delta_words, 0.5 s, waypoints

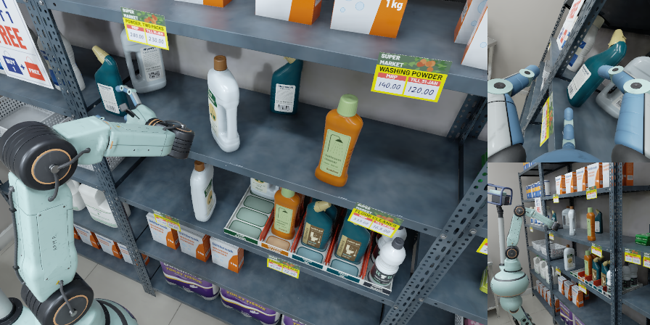R -374 594 852, -80 0 59, 59 0 80, 100, tips 0 -58 147, 50 29 146, -50 29 146. Base. Camera 1071, 0 69 72, 100 0 0

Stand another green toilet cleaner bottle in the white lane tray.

R left 2 up 1 away 101 cw 1 close 1t500500499i500500500m500500500 B500500500
